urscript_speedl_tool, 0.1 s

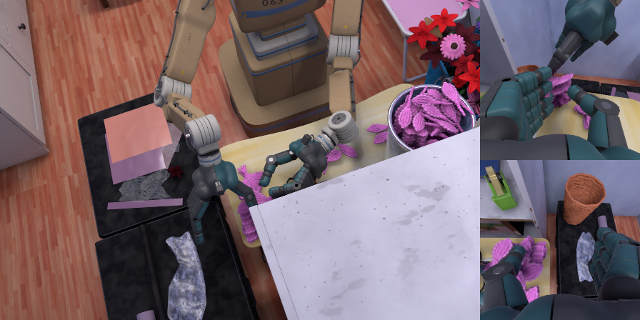R -192 1169 356, 10 76 -64, -96 -10 -27, 144, tips 0 -87 180, 43 83 183, 14 83 183, -14 83 183, -43 83 183. L -59 1190 452, -79 14 -60, -60 6 80, 30, tips 0 29 180, 43 -26 183, 14 -26 183, -14 -26 183, -43 -26 183. Camera 1286, -12 90 41, 99 13 0

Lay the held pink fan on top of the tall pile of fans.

speedl(in_tool([0.000, 0.000, 0.000, 0.00, 0.00, 0.00]), a=5) # right
rq_move(21) # right
set_thumb([0.000, 0.000, 0.000]) # right
set_index([0.000, 0.000, 0.000]) # right
set_middle([0.000, 0.000, 0.000]) # right
set_ring([0.000, 0.000, 0.000]) # right
set_little([0.000, 0.000, 0.000]) # right
speedl(in_tool([-0.002, 0.002, -0.008, 0.00, 0.00, 0.00]), a=5) # left
rq_move(207) # left
set_thumb([0.000, 0.000, 0.000]) # left
set_index([0.000, 0.000, 0.000]) # left
set_middle([0.000, 0.000, 0.000]) # left
set_ring([0.000, 0.000, 0.000]) # left
set_little([0.000, 0.000, 0.000]) # left
